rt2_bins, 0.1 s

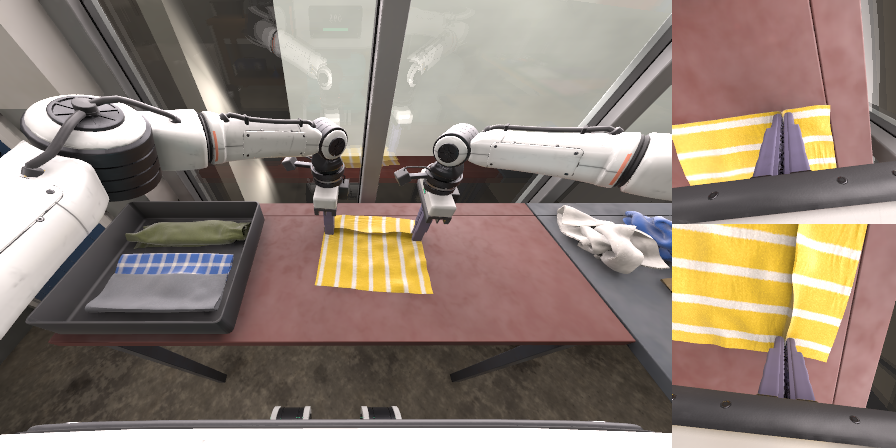R 519 -217 814, 0 0 -100, 100 -9 0, 3. L 541 16 814, 0 0 -100, 100 -10 0, 2. Base. Head 0 49. Camera 148 0 1282, 66 0 -75, 0 -100 0

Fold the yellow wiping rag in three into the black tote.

0 128 128 130 128 128 128 255 128 128 130 128 128 128 255 128 128 128 128 128
